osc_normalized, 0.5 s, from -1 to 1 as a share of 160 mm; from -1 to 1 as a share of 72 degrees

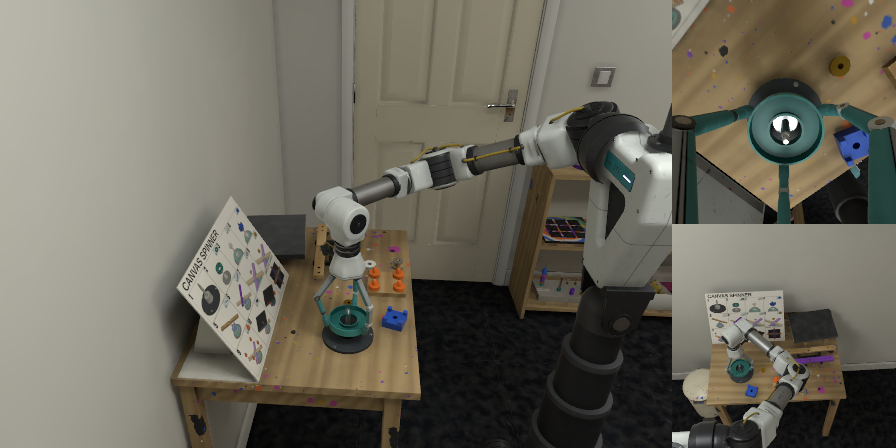R 552 -112 57, -1 0 -100, -96 -29 1, 96, tips 0 -51 199, 47 28 199, -49 28 199. Base. Camera 506 871 900, 6 -86 -50, -100 -7 0

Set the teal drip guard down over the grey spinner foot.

[0.008, -0.005, -0.017, 0.000, 0.000, 0.000, 0.07, 0.000, 0.000, 0.000, 0.000, 0.000, 0.000, 0.000, 0.000, 0.000, 0.000, 0.000, 0.000]
